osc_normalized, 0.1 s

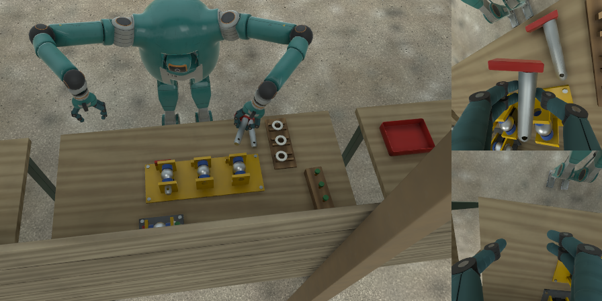R 424 -373 204, -1 0 -100, -19 98 0, 66, tips 0 -42 146, 12 41 147, -12 41 147. L 481 243 130, 4 -35 -94, 42 86 -30, 20, tips 0 19 145, 12 -18 146, -12 -18 146. Base. Camera 1388 30 1558, -48 8 -87, 12 99 2

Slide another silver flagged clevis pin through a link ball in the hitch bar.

[0.000, 0.000, 0.000, 0.000, 0.000, 0.000, -0.04, 0.000, 0.000, 0.000, 0.000, 0.000, 0.000, 0.000, 0.000, 0.000, -0.016, -0.059, -0.075, -0.031, 0.068, 0.173, 0.91, 0.000, 0.000, 0.000, 0.000, 0.000, 0.000, 0.000, 0.000, 0.000, 0.000, 0.000, 0.000]
